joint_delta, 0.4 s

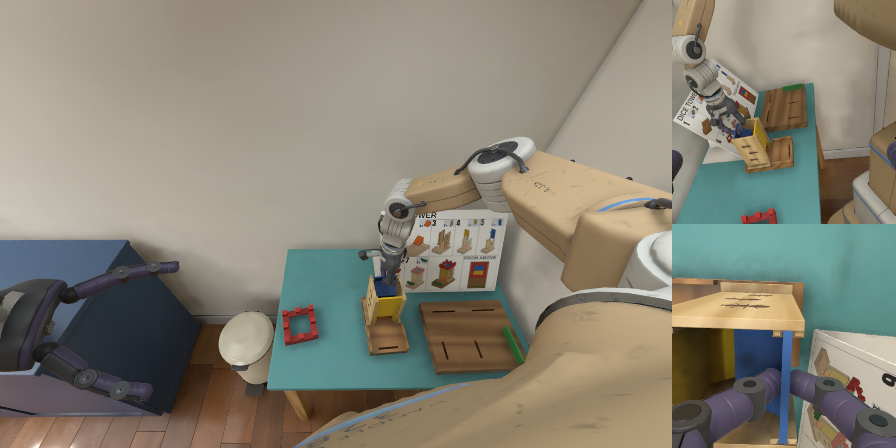R joints 70 40 -116 69 -49 -2 148, 386 -387 177, 1 0 -100, 90 -43 1, 0, tips 0 -7 145, 0 8 146. L joints 57 38 -39 102 -81 31 121, 321 83 538, -29 -86 -43, -89 41 -22, 126, tips 0 75 146, 0 -74 147. Torso joints 754. Base. Camera 85 -41 864, 60 -35 -72, -50 -86 0

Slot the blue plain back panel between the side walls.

R512510504523488493505506t500495500i500505500 L500500500499500500500500
